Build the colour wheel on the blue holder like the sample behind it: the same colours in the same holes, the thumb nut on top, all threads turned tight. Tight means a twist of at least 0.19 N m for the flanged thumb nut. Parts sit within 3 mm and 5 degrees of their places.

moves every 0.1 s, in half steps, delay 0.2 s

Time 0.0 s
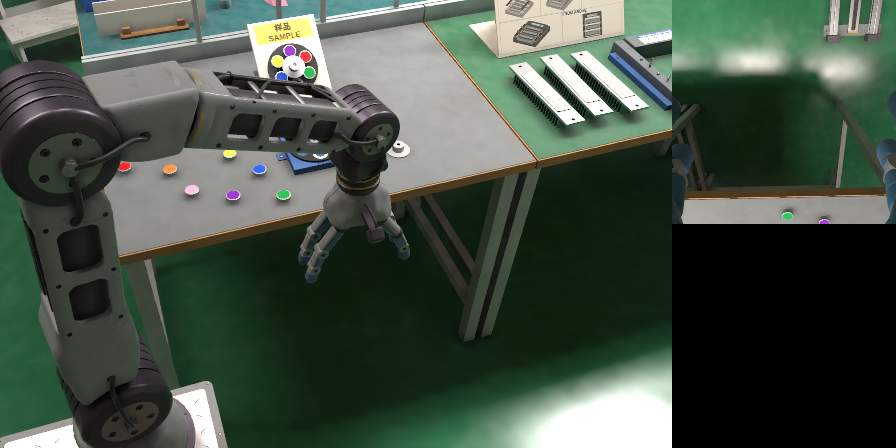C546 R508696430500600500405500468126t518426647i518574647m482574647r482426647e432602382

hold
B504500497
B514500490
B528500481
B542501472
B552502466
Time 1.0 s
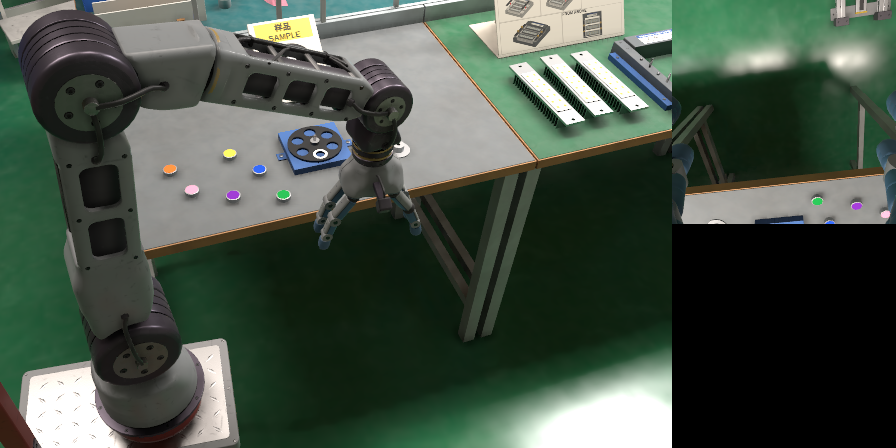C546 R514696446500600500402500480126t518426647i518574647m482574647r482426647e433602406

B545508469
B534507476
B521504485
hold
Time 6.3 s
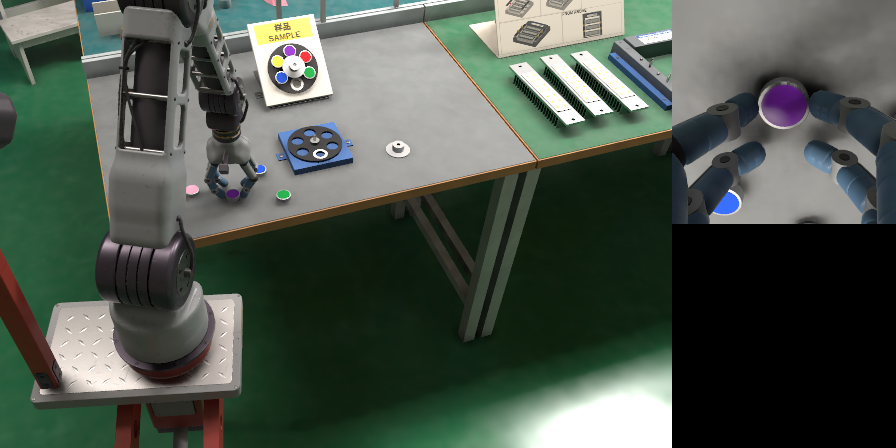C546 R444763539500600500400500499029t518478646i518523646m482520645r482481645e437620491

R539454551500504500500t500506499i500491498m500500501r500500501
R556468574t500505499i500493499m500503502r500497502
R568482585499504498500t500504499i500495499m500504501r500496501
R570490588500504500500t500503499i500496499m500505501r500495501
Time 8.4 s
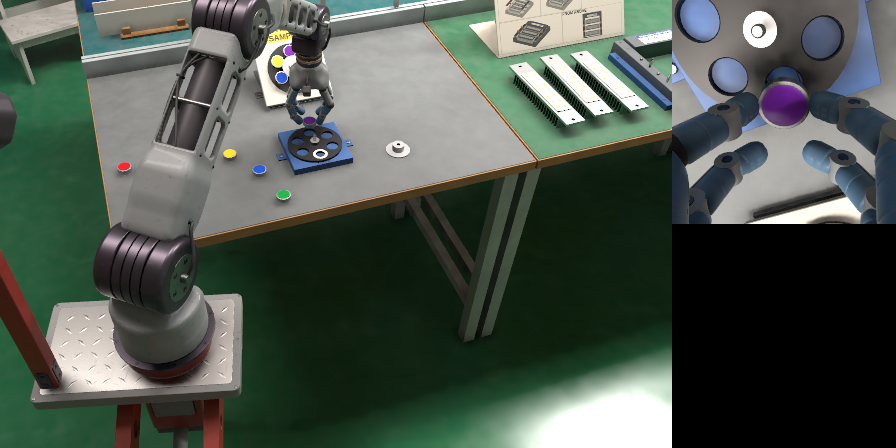C546 R486753593500600500400500502030t518478647i518524647m482521646r482480646e457648514

R500516496
R501516497i500496499m500499500r500501500
R499516498t500503499
R500512500
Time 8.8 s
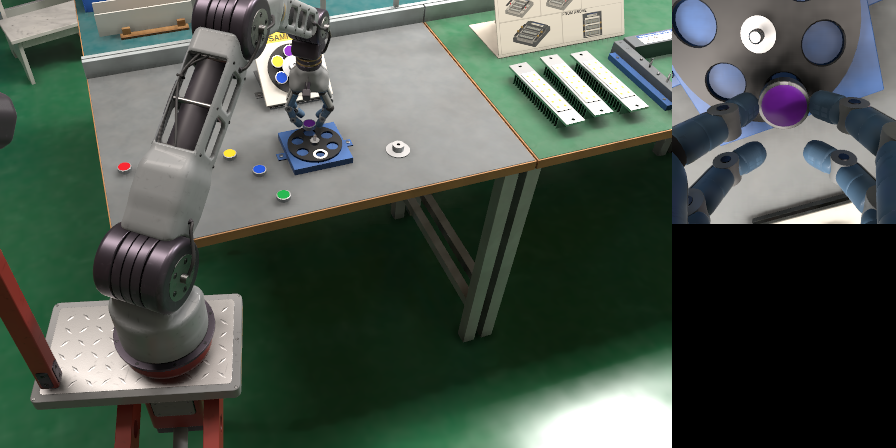C546 R486755593500600500400500502030t518478647i518524647m482521646r482479646e457648514

R500510500m500499500
R500508500t500502500i500497500
R500506500t500501500i500499500
Rt500499500i500501500m500501500r500499500
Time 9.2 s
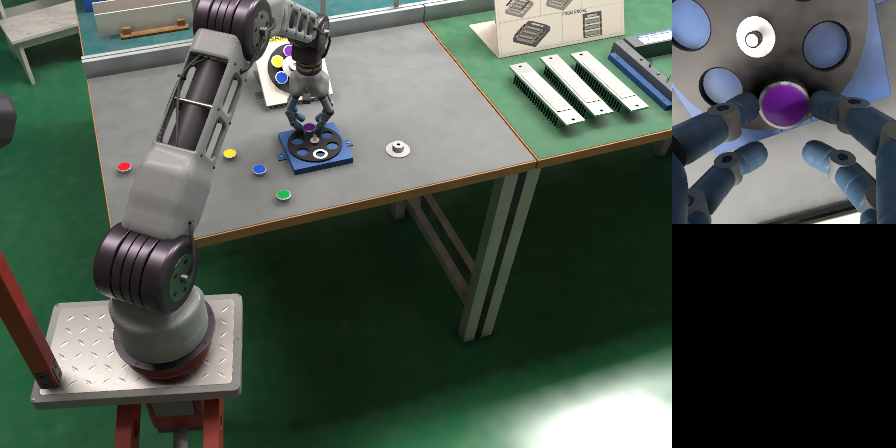C546 R486758593500600500400500502030t518478647i518524647m482520646r482480646e458649515

Rm500502500
Rt500499500i500501500r500498500
Rt500499500i500502500m500502500r500498500
Rt500497500i500504500m500504500r500496500
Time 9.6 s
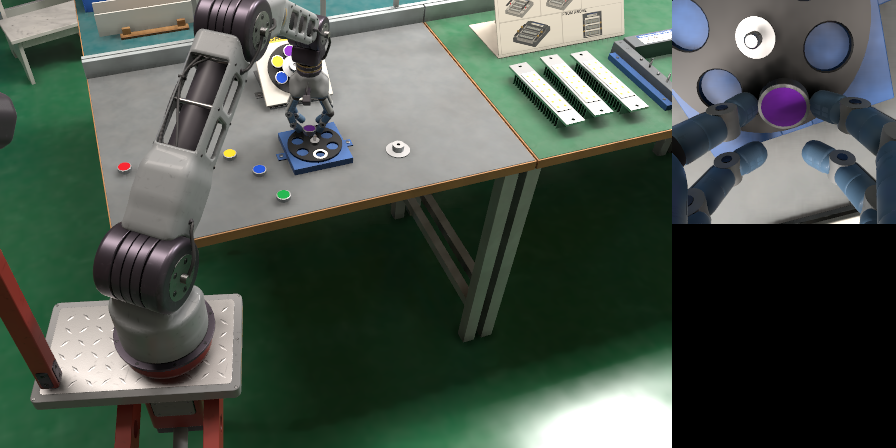C546 R486759593500600500400500502032t518477647i518524647m482520646r482480646e458650515

Rt500494500i500508500m500507500r500492500
Ri500508499m500507500
Ri500507499
Ri500502500
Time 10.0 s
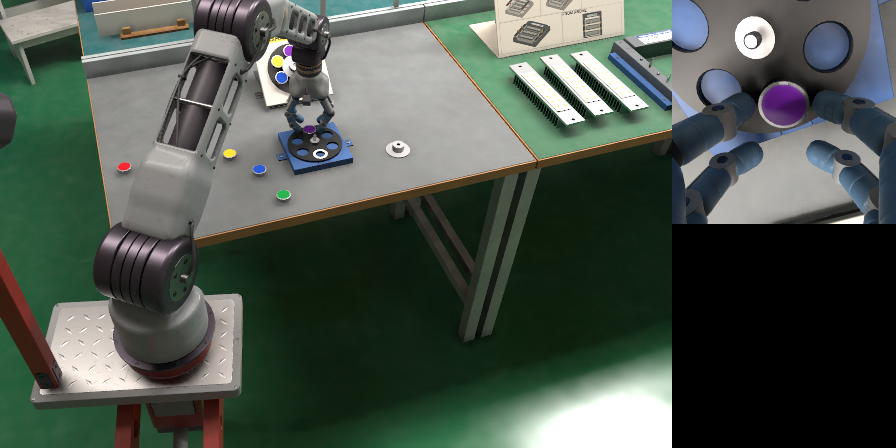C546 R486759593500600500400500502038t518473647i518528647m482524646r482476646e458650515

R500492500i500498500
R497478499500502500500
R480470494500506500500i500497500
R454472487500510500500
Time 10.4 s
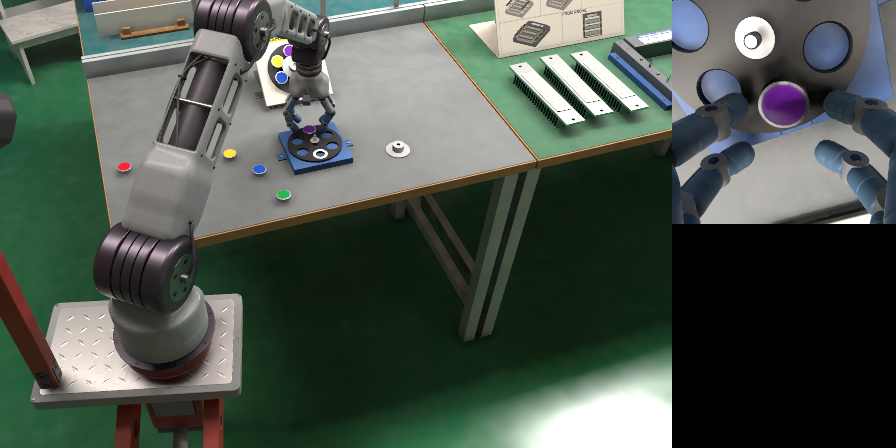C546 R486758593500600500400500502047t518470647i518533646m482529646r482471646e458649515

R425482479500514500500
R402494472500520500500
R387500467500522500500
R383500465498522501500
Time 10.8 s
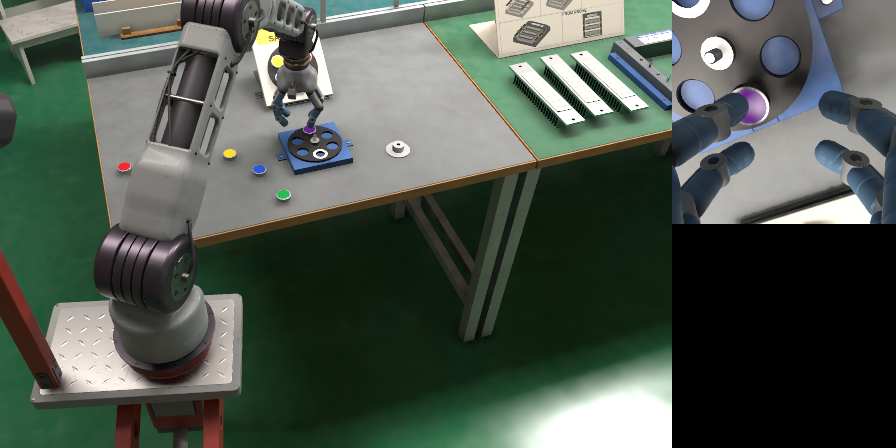C546 R476753590500600500400500510044t518470647i518530646m482529646r482471646e452643512

R381502464498522501500
R381502464500522500500
R382500466500520500500
R382502466498520501500
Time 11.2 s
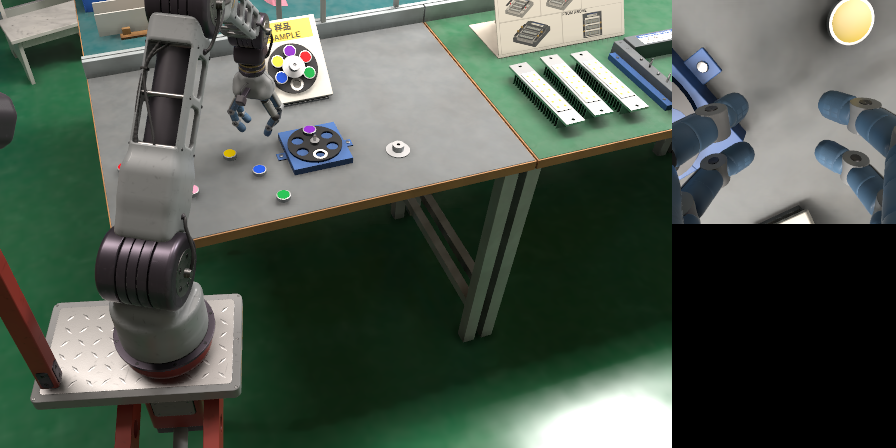C546 R451753582500600500404500526044t518470647i518530646m482529646r482471646e439634507

R381502464499520503500
R381502464501518502500
R381502464500516500500
R380502467498516501500
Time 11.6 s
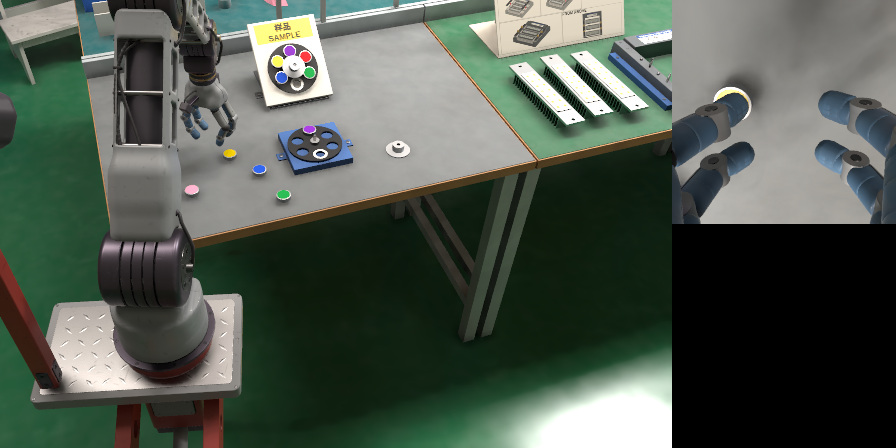C546 R425754574500600500409500541044t518470647i518530646m482529646r482471646e426629503

R390502468498516501500
R399504471501514502500
R415504473501512502500
R430506478498510501500
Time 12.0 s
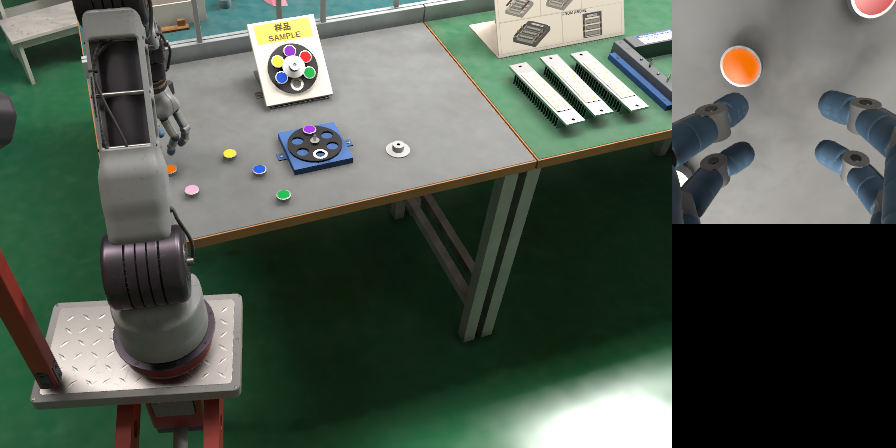C546 R400754567501600500415501552044t518470647i518530646m482529646r482471646e413627499

R451510486498506501500
R469512491501504502500
R485508495
hold
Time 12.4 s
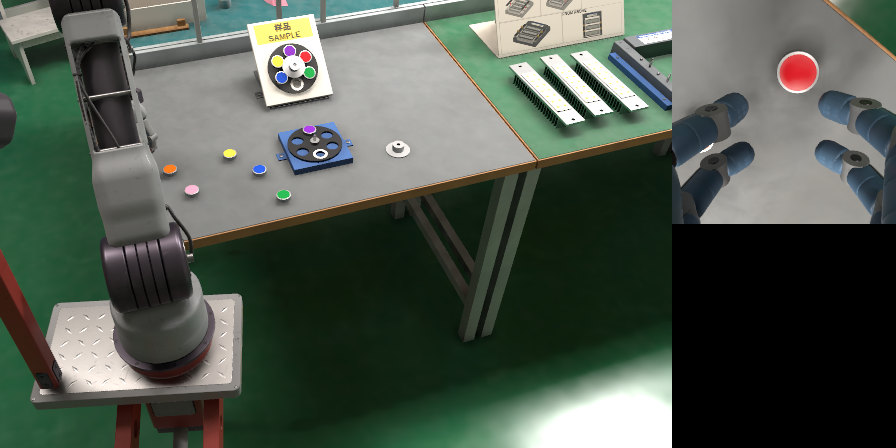C546 R384755562501600500419501558044t518470647i518530646m482529646r482471646e405627498

R498500501
hold
hold
R497508499
R496518500
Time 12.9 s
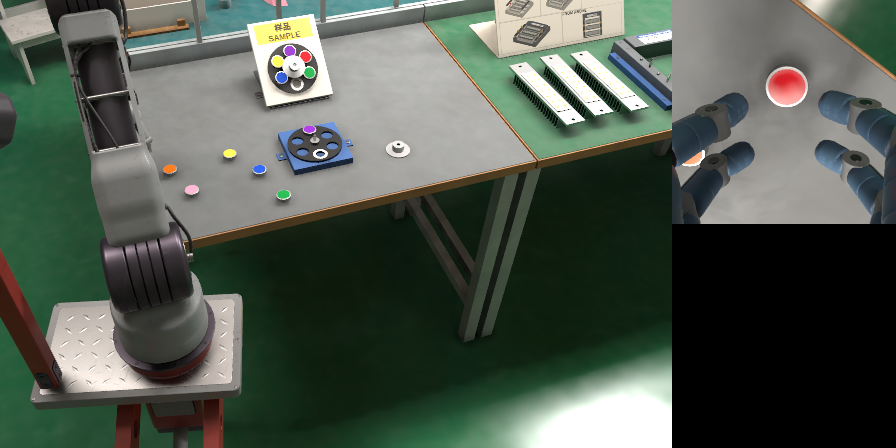C546 R382757561500600500419500559044t518470647i518530646m482529646r482471646e404627498

R496528500
R497532499t500502499
R497528499t500505499i500496500m500497500r500503500
R498518501t500505500m500496501r500504501
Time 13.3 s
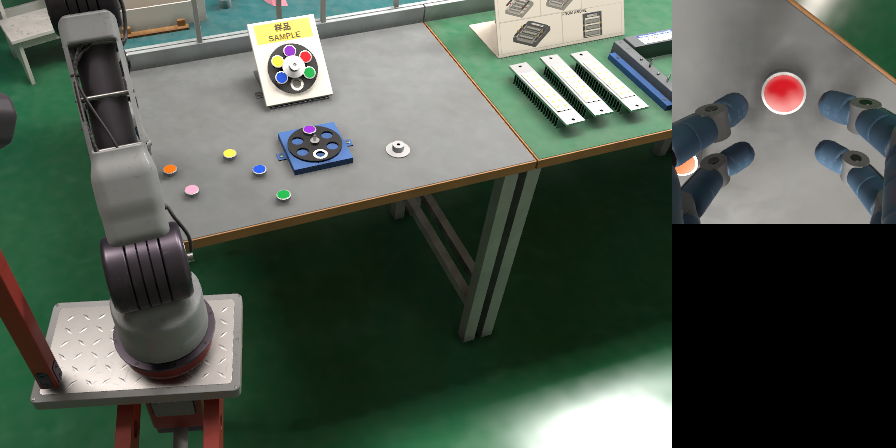C546 R381760561500600501419500559044t518470647i518530646m482529646r482471646e403629499

R500508500t500504500i500496500r500504500
Rt500504500i500496500m500496500r500505500
Rt500503500i500496500m500496500r500504500
Rt500503499i500496499m500495498r500505499
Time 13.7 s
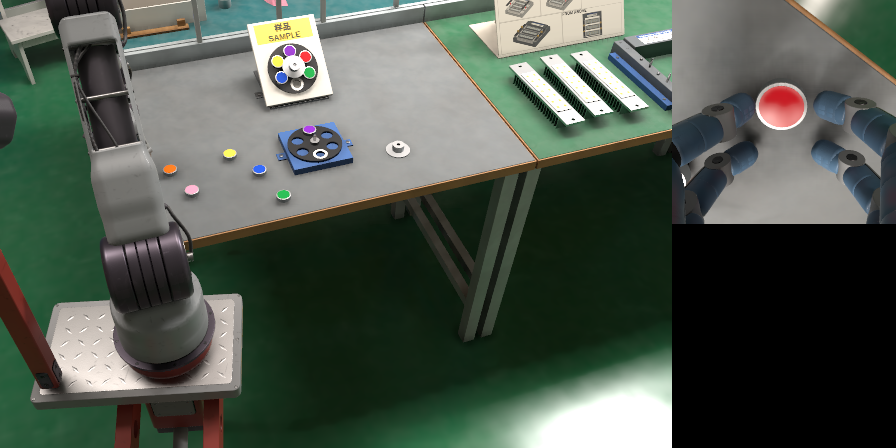C546 R381764561500600500419500559035t518475646i518526646m482526647r482474647e402632502

Rt500506498i500491497m500490497r500509497
R501492502t500509497i500487496m500487496r500512496
R503478501
R511462503500502500500t500509497r500506498
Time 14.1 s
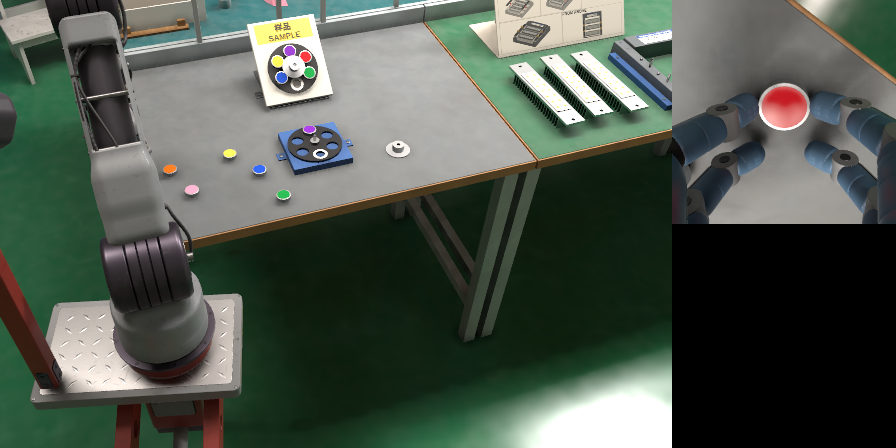C546 R381764561500600500419500559029t518478646i518523646m482520645r482480646e402631501

R527448505500506500500t500508498i500490498m500499500r500501500
R558450513500510500500t500506499i500492499m500503502r500497502
R590464519500516500500t500504499i500494499m500505502r500495502
R609482523497520499500t500503499i500495499m500506502r500494502
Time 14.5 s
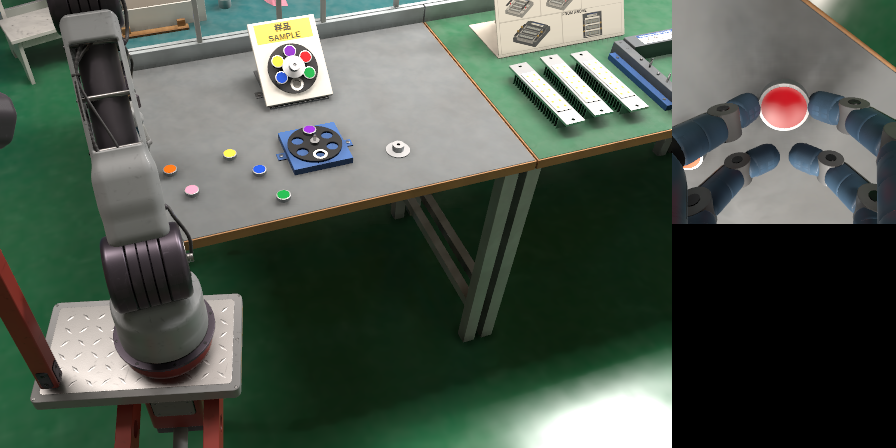C546 R384757562500600501420500561028t518479646i518523646m482510643r482489643e405628498

R615490525499522498500t500502499i500497499m500506501r500495501
R618496525500522500500m500505501r500495501
R618496523500522500500t500502500i500498499
R619498524499520498500t500503500i500496499m500500501r500499501
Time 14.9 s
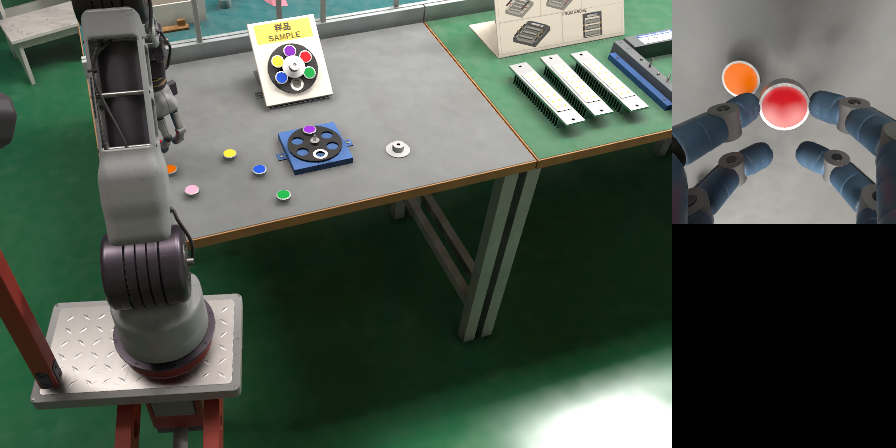C546 R406752567500600500430500571029t518478646i518523646m482516645r482483645e417625498

R618496525501520497500t500505499i500492498m500496499r500504499
R616496524502520499500i500493498m500496499r500504499
R615498525500520500500i500494499m500498500r500502500
R618498525499518498500t500503499i500495499m500501500r500499500
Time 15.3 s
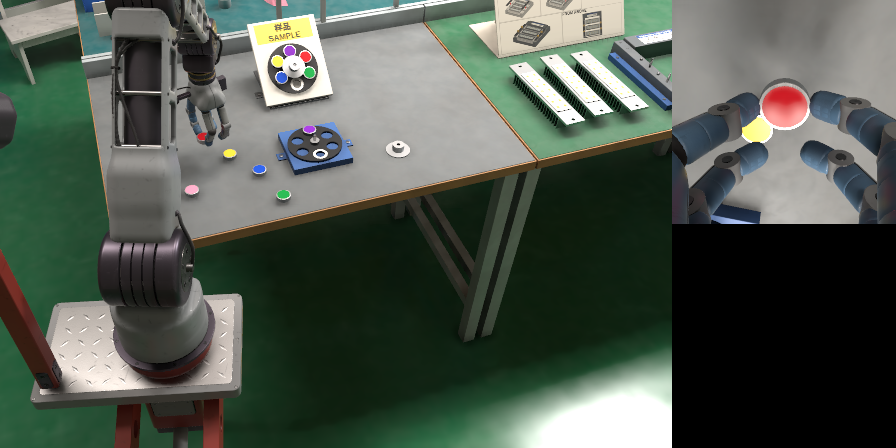C546 R432751572500600500442500581029t518478647i518524646m482518646r482481646e429627500

R616496524499518498500i500496499m500503501r500498501
R616496524502518499500t500502500i500497500r500497501
R616498526502516499500m500503501
R615498525500516500500
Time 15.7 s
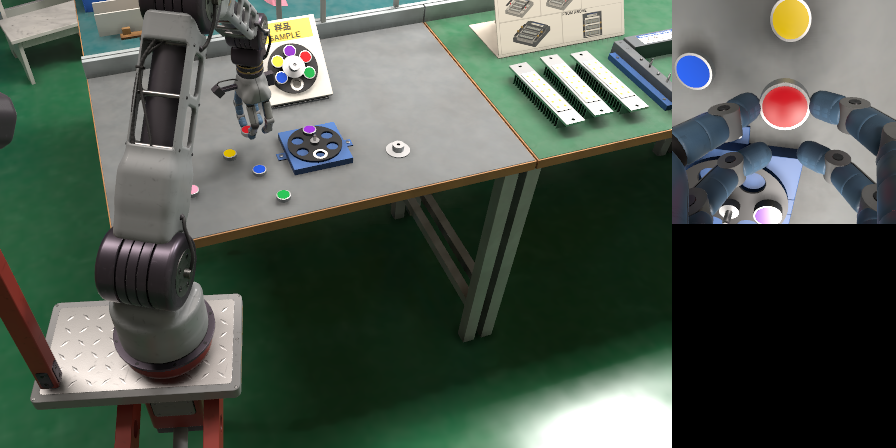C546 R457750578500600499454500589029t518478647i518524646m482517645r482483645e442631504

R615498525499516498500t500502499i500497499r500498500
R608502524501514497500m500501500
R595508520502510499500i500498499
R573520515500508500500m500501500
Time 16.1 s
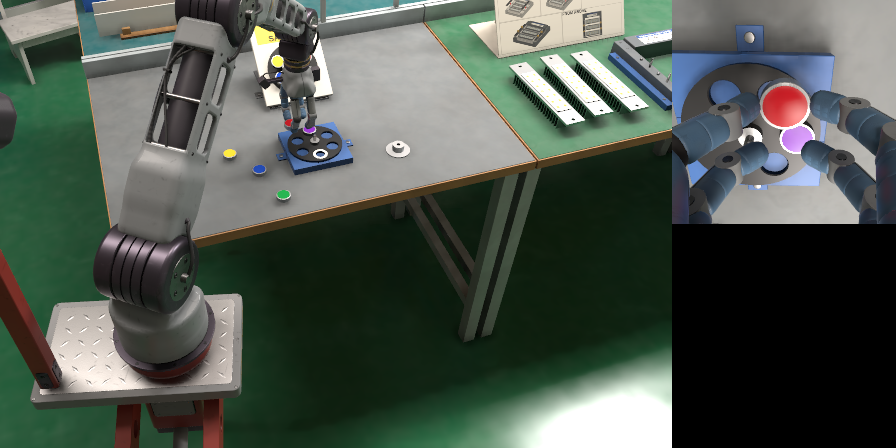C546 R482749583500600499465500594030t518478647i518524647m482519646r482481646e455639507

R550532511500506500500
R526532507i500496499m500499500r500501500
R511522503i500495499r500502500
R503512501t500503500m500498500
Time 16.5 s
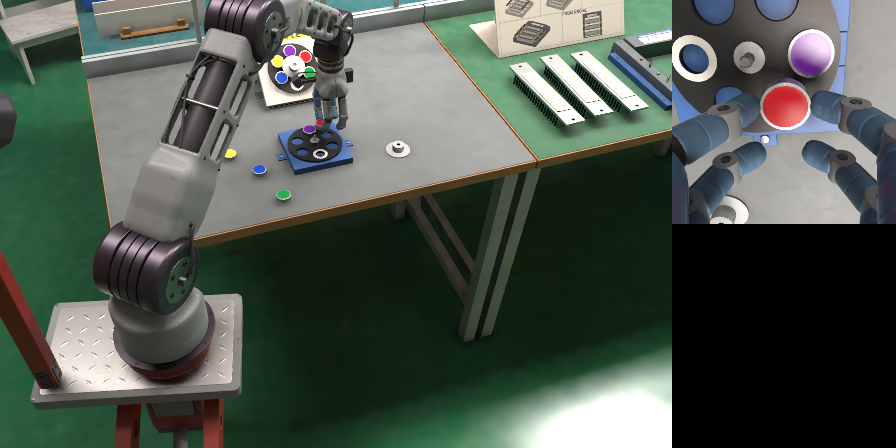C546 R499753587499600499471500596030t518478647i518524647m482520646r482479646e464648511

hold
Rt500502499i500497499m500500499
Rt500502499m500501500r500499500
hold
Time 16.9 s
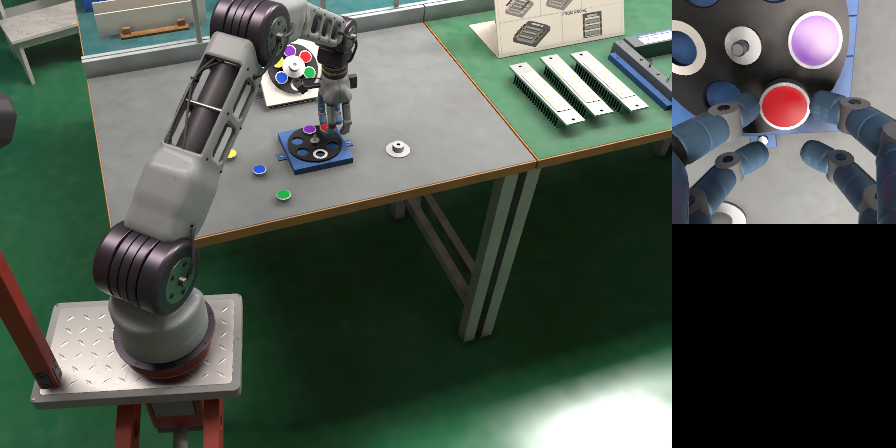C546 R500757587500600500472500596029t518478647i518524647m482519646r482481646e465650512

R500502500i500498500
R502506499t500502500m500501501
R501508497r500499501
R501510497m500501500r500499500
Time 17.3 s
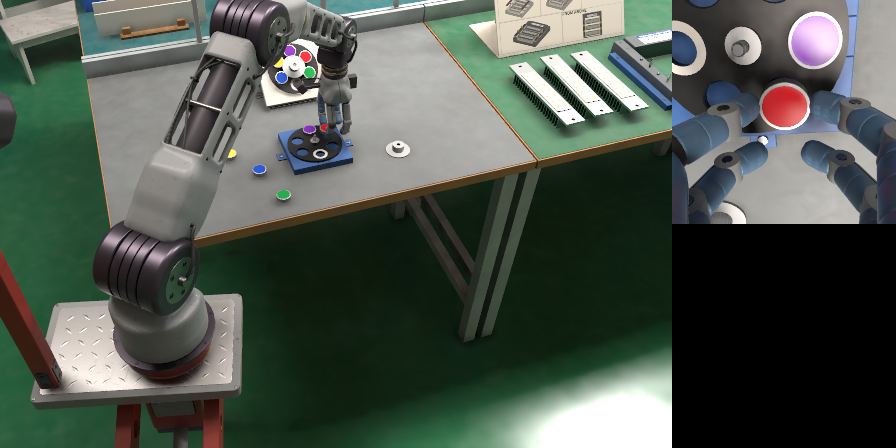C546 R500757587500600500472500596030t518478647i518524647m482519646r482480646e465650512

R500508500t500501500i500499500
R500506500t500500499i500500499m500499500r500501500
Rt500499500i500501500m500500499r500500499
R500502500t500499500m500501500r500499500
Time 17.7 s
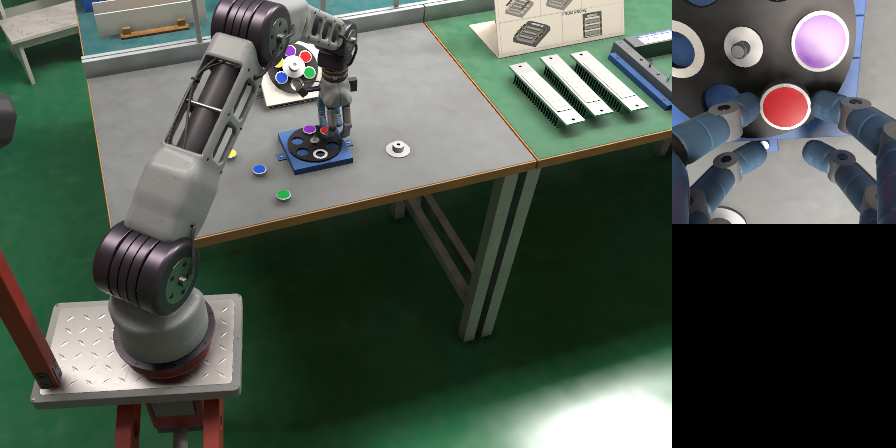C546 R500759587500600500472500596030t518478647i518524647m482520646r482480646e465650512

Rt500498500i500502500m500502500r500498500
Rt500497499i500503500m500503500r500497500
Rt500493499i500508500m500507500r500493500
Rt500494500i500509500m500508500r500493500
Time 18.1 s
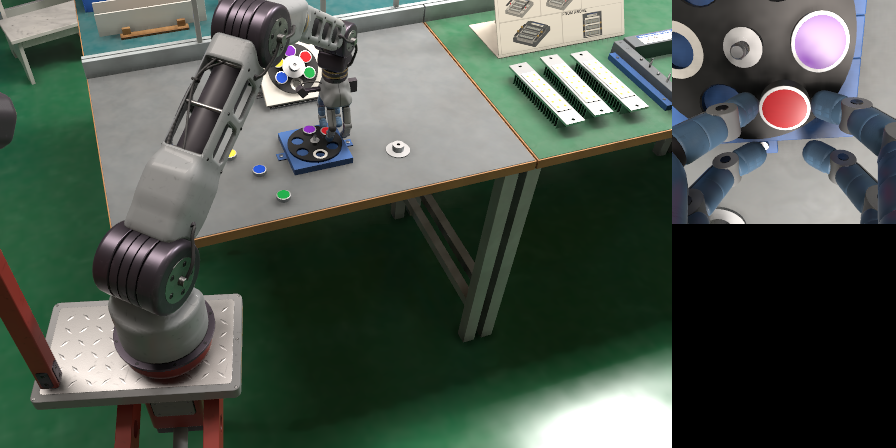C546 R500759587500600500472500596032t518477647i518525647m482521646r482479646e465650512

Ri500509500
R500494500r500496500
R500482500i500504500
R489468497500510500500i500499500
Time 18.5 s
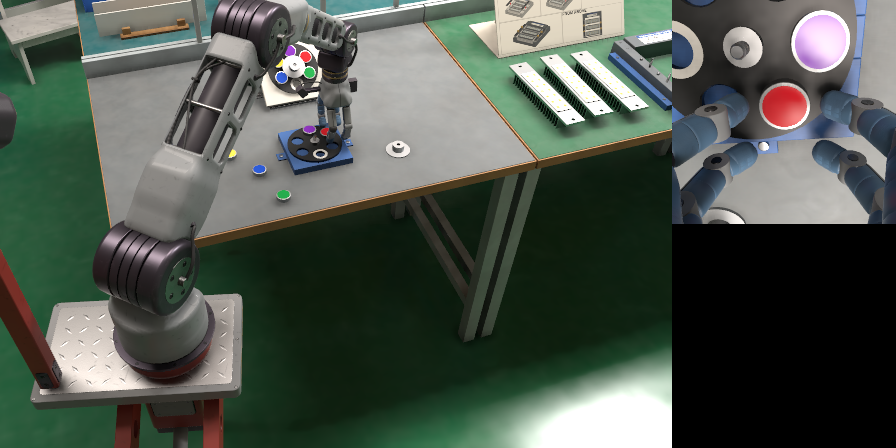C546 R500759587500600500472500596046t518470646i518532646m482528646r482472646e465650512

R469460489500528500500i500496500
R445464480500548500500i500495501r500500501
R420482470500568500500i500496500
R402498465500582500500
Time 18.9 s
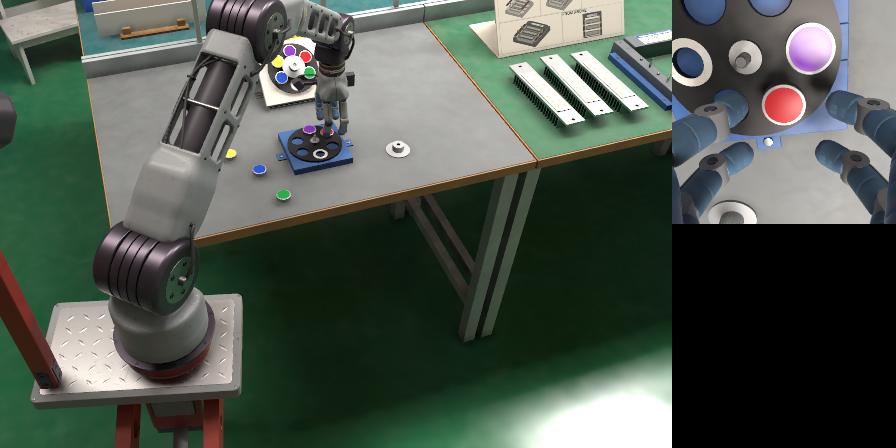C546 R497753586500600500481500598048t518470647i518534646m482529646r482470646e463646510

R397504463500586500500
R397508463500586500500
R395508464498586501500
R392508467498584501500
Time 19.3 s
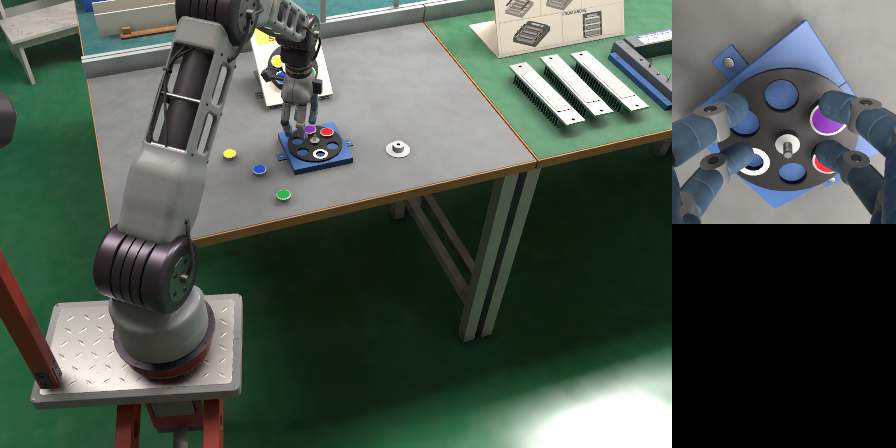C546 R478751579500600500537499593044t518470647i518530646m482529646r482470647e452635505

R391510469500584500500
R399510471500578500500
R415510478501564502500
R437512486501548502500
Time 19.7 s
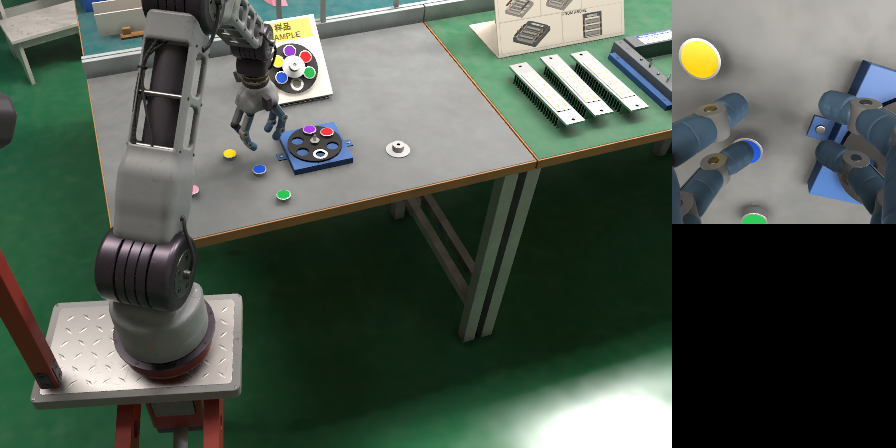C546 R455753571501600500585499553044t518470647i518530646m482529646r482470647e441629501

R459514491498532501500
R477512493498518501500
R491504496
R497500499
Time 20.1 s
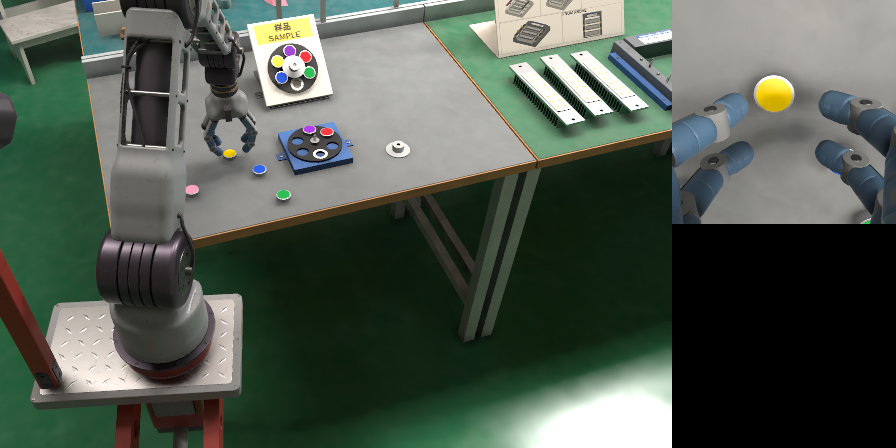C546 R440756568501600500598499517044t518470647i518530646m482529646r482470647e434627500

hold
hold
R501512497
R501524494
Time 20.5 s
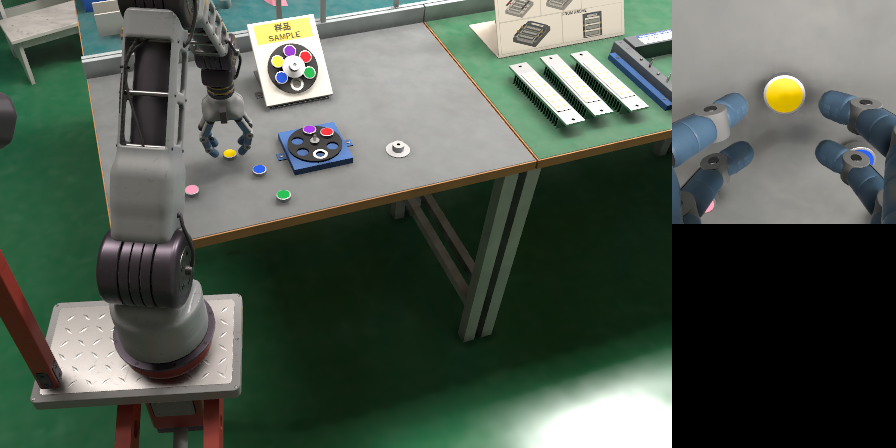C546 R439756567500600500599500514044t518470647i518530646m482529646r482470647e433627501

R502530496
R502530496t500502500i500499500m500499500r500502500
R502526499t500505500i500495500m500496500r500506500
R500516500
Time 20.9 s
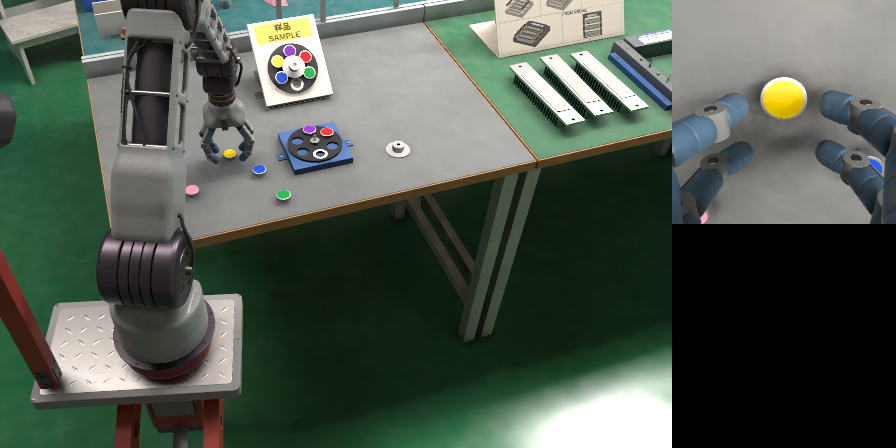C546 R439761566500600500599500515044t518470647i518530646m482529646r482470647e433629503

R500506500t500505500i500495500m500496500r500506500
Rt500504500i500496500m500496500
Rt500501500i500499500m500499500r500501499
Rt500504499i500495499m500495499r500506498
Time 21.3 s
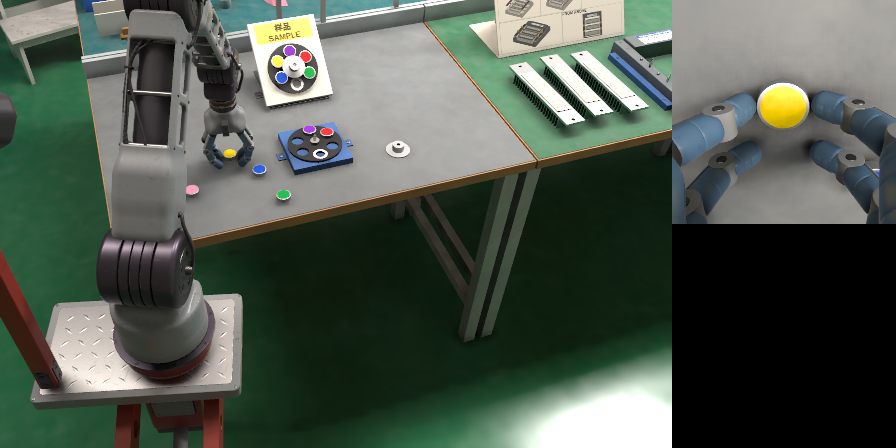C546 R439765566500600500599500515033t518476647i518525646m482525646r482476647e434631505

R500498500t500507498i500489497m500491498r500511497
R500486500500502500500t500510497i500486496m500487496r500514496
R503474501500504500500m500491497r500510497
R515458505500514500500i500489497m500495499r500505499
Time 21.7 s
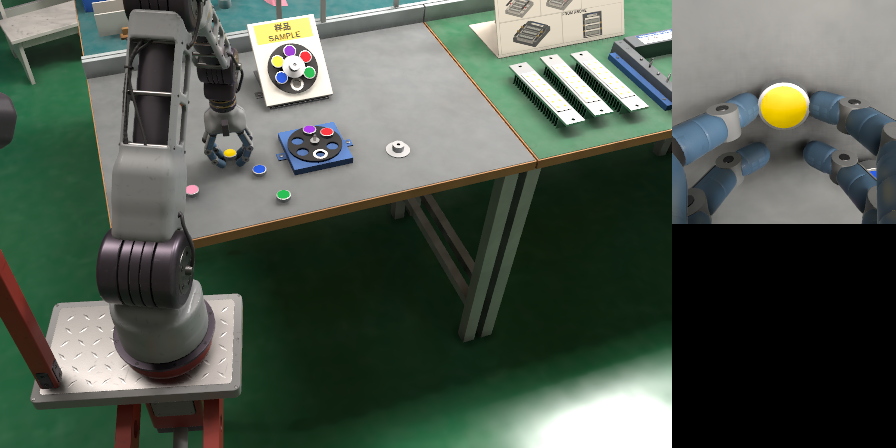C546 R439764566500600500599500514029t518478646i518523646m482519645r482484645e434631504

R531450509500530500500t500506498i500492498m500502501r500498501
R552458515500552500500t500504499i500494499m500505502r500495502
R569474520500570500500t500503499i500496499m500506502r500494502
R580488525500578500500i500496499m500506502r500494502
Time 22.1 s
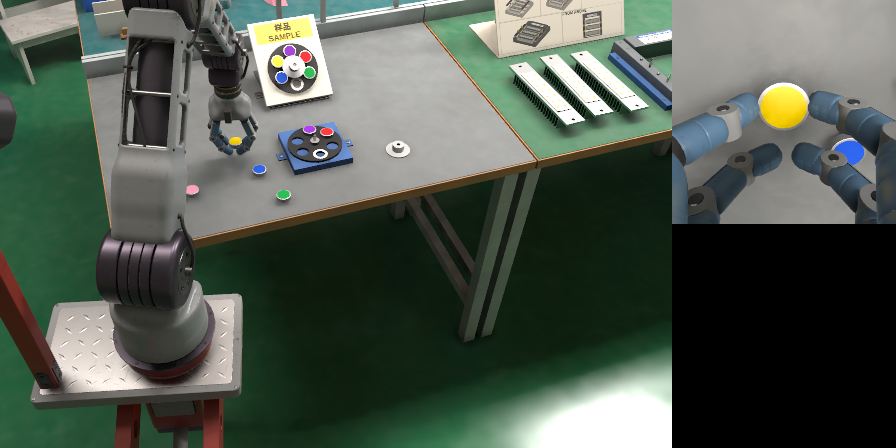C546 R444755568500600500600500498028t518478646i518523646m482513643r482490643e435627500

R583494526500580500500t500502500i500497500
R582500529500578500500m500504501r500496501
R579504528499574498500t500502500
R564512523499560498500i500497499
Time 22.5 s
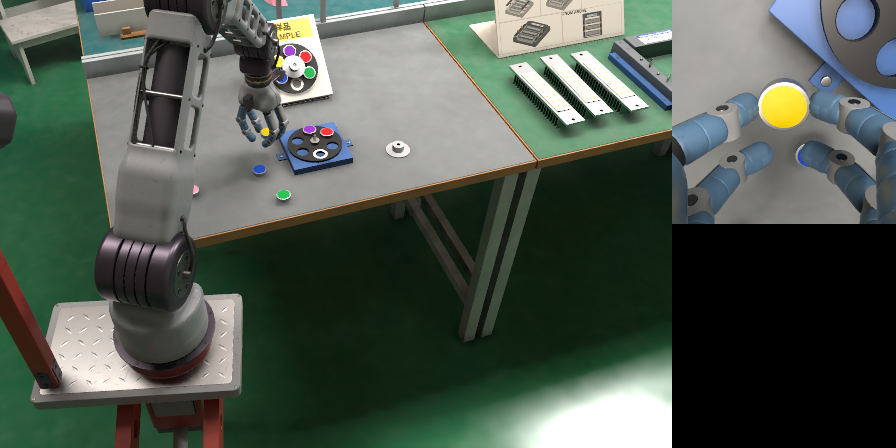C546 R461752573500600500582500443030t518478647i518523647m482519646r482484645e443629501

R548516517502544499500i500498499
R528518511502526499500t500501499
R512516504m500501500
R503510501500502500500r500499501
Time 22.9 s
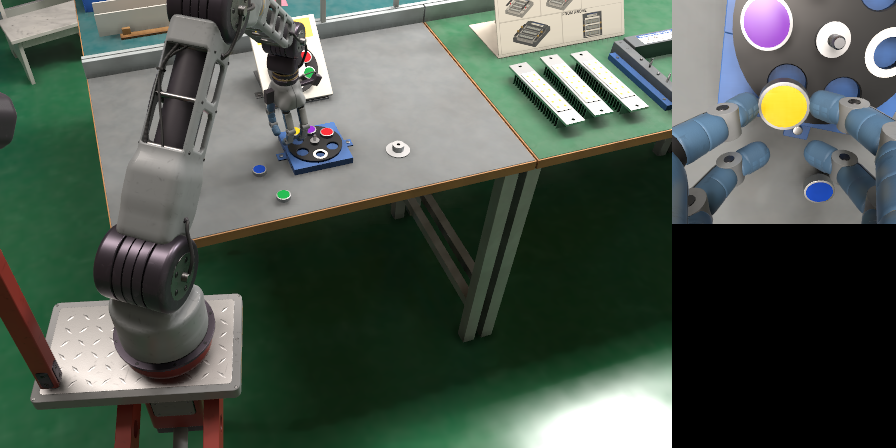C546 R474755578500600500552500415030t518478647i518524647m482521646r482482646e450635505

Rt500504500i500495499m500498500r500502500
Rt500506499i500491498m500494499r500506499
Rt500507498i500490497m500493498r500507497
Rt500504498i500494498m500498499r500502499
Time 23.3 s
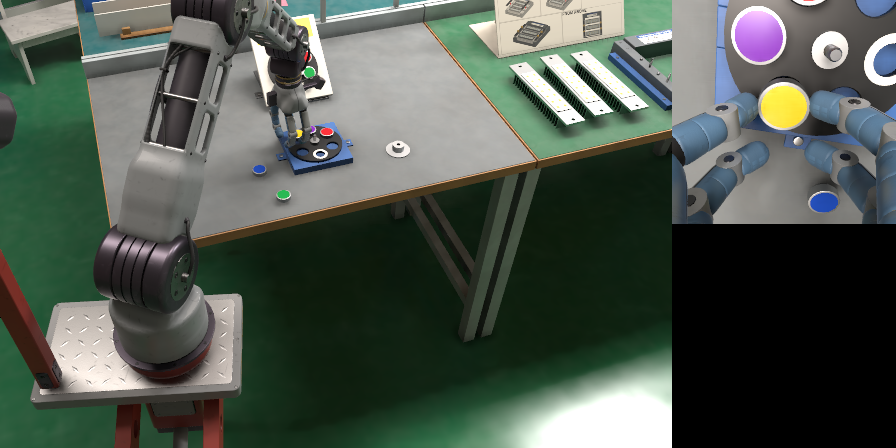C546 R475757578500600500550500414030t518478647i518523647m482521646r482482646e452637507

R500504500t500503499i500495499m500502500r500498500
R499506498t500502499i500497499m500504501r500496501
R499510498m500504501r500496501
R500510500t500502500i500498500m500502501r500498501
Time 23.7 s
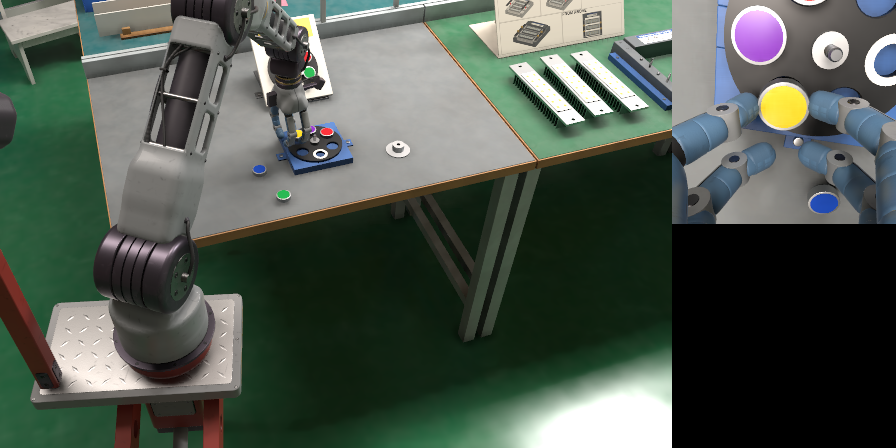C546 R475757578500600500551500414029t518478646i518523647m482518645r482485645e452637507

R500508500t500501500i500499500m500499500r500501500
R500504500t500499500i500499500m500498499
Ri500501500m500499499r500501499
Rt500499500
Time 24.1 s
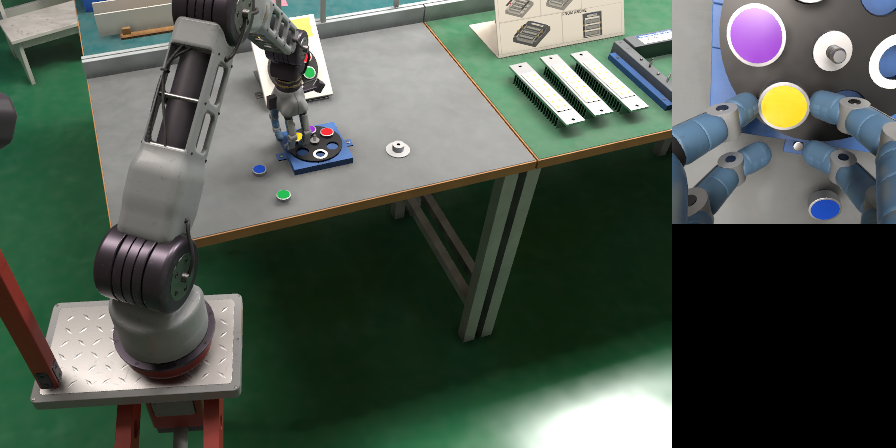C546 R474759578500600500551500414030t518477647i518524647m482520646r482483645e452638507

Rt500499500i500502500m500502500r500499500
Rt500497500i500504500m500504500r500496500
Rt500493500i500508500m500508501r500490501
Rt500493500i500509500m500508501r500489501
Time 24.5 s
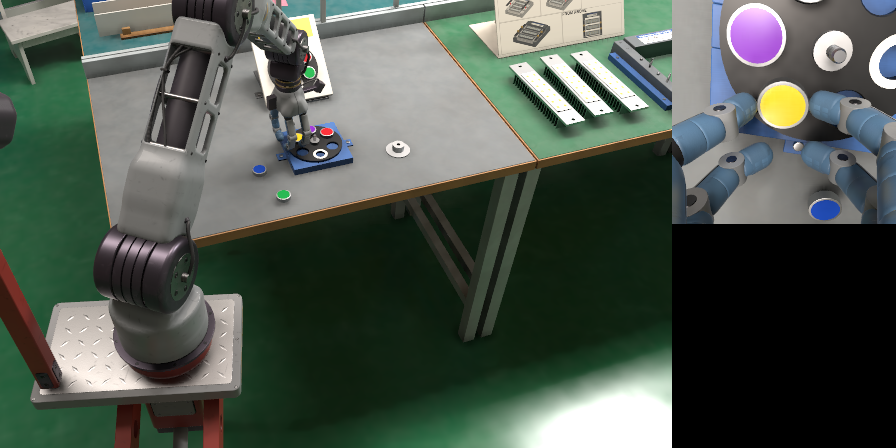C546 R474759578500600500551500414032t518476647i518524646m482520645r482484645e452638507

Rt500494499i500509500r500490501
R500498500t500499500m500504501r500494501
R500488500t500501500
R495474496502498499500i500500501
